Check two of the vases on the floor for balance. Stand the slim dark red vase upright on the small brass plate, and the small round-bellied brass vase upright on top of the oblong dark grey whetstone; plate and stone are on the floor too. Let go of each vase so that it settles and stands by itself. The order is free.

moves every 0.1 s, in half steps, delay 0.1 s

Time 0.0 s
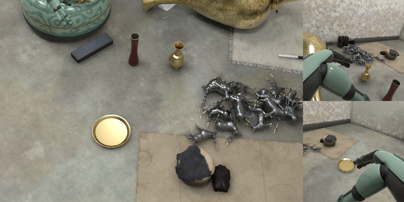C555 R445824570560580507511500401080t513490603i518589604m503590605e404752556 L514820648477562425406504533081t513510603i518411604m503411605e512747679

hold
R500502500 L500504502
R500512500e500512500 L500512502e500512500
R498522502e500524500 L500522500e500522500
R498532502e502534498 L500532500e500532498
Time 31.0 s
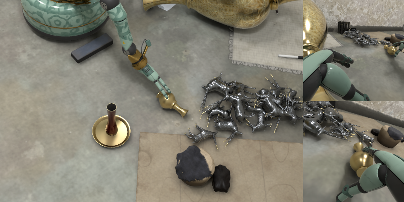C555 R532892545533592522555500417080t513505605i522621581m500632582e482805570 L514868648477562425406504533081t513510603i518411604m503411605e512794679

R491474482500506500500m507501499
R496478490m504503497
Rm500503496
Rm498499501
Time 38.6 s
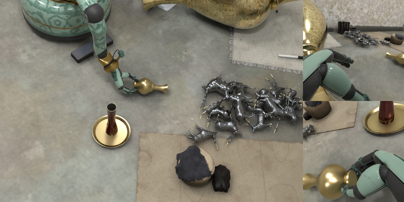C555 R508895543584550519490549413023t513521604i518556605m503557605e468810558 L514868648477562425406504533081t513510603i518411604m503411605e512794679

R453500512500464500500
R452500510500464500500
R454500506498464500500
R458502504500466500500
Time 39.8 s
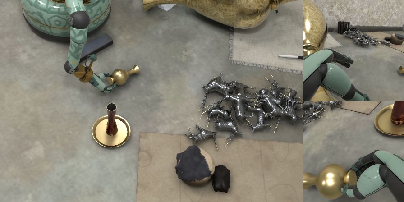C555 R485896548559550564541549423023t513521604i518556605m503557605e456814553 L514868648477562425406504533081t513510603i518411604m503411605e512794679

Rt500511497
hold
hold
R502500500
hold
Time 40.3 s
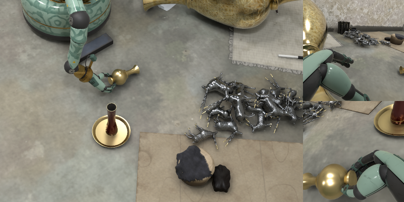C555 R485896548559550563541549423023t513521604i518556605m503557605e456814553 L514868648477562425406504533081t513510603i518411604m503411605e512794679

hold
hold
Rt500506499i500496499m500497499
Rt500501500i500500501m500499500
Rt500499500i500502500m500502500
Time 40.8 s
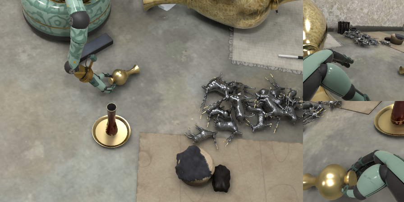C555 R485896547559550563541549423023t512521604i518556605m503557605e456814553 L514868648477562425406504533081t513510603i518411604m503411605e512794679

Rt500498500i500503500m500503500
Rt500497500i500504500m500504500
Rt500492500i500508500m500508500
Rt501485500i500513500m500513500
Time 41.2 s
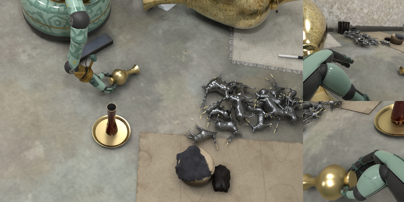C555 R485896547559550563541549423030t512518604i518560605m503561606e457814553 L514868648477562425406504533081t513510603i518411604m503411605e512794679

Rt501489500i500511500
Ri500507500
hold
hold
Ri499501500
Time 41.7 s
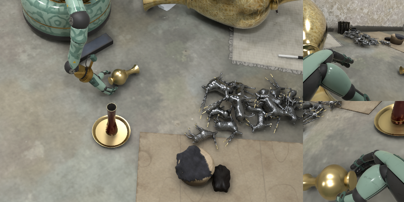C555 R485896547559550563541549423055t513505604i518573605m503573605e457814553 L514868648477562425406504533081t513510603i518411604m503411605e512794679

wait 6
R500498498
R498496498
R492490494496498502500
R485478487490494508500
R485472485485492515500e512456489
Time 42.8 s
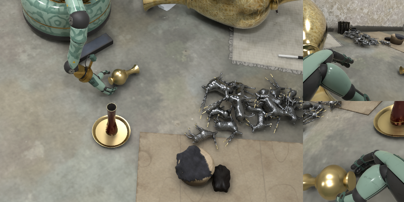C555 R485895547558551563541548423055t513505604i517573605m503573605e456813552 L514868648477562425406504533081t513510603i518411604m503411605e512794679

R494472490481490519500e522448495
R502474498477486523500e534444504
R508474504475486525500e541442512
R514476507475486525500
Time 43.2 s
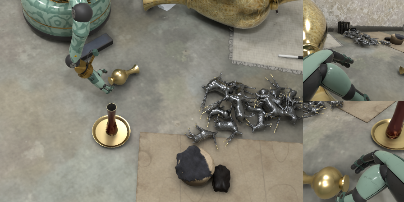C555 R483890544545567559541543420055t513505604i517573605m503573605e461801551 L514868648477562425406504533081t513510603i518411604m503411605e512794679

R521478511477486525500
R525480515477486525500
R527482517477486525500
R529484519477488525500
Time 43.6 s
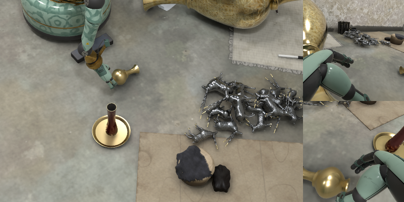C555 R486885546524584549542536417055t513505604i517573605m503573605e472790558 L514868648477562425406504533081t513510603i518411604m503411605e512794679

R531488521479488525500
R533490522479486525500
R535490522479486525500
R535494524481486527500
